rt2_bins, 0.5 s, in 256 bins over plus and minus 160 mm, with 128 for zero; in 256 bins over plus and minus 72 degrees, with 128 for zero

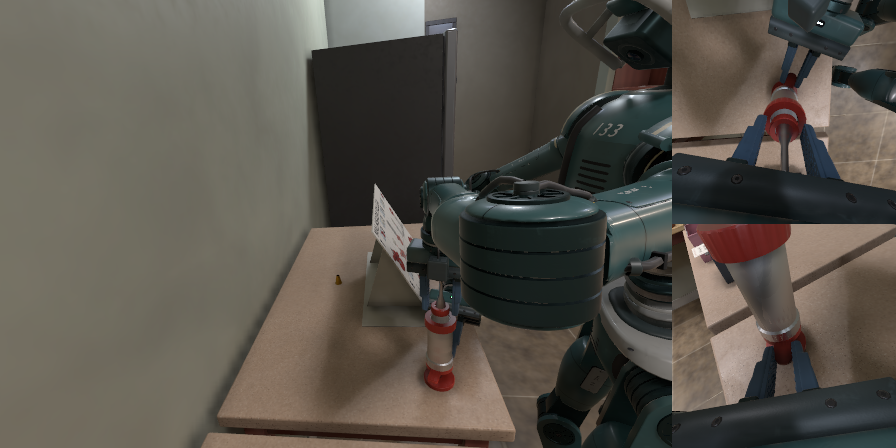R 342 142 44, 8 85 -52, 100 -10 0, 19. L 347 183 181, 0 0 -100, -100 1 0, 42. Base. Camera 276 705 555, 43 -83 -36, -90 -42 -10

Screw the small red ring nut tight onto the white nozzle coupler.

0 128 128 128 128 128 128 254 128 128 128 128 128 128 194 128 128 128
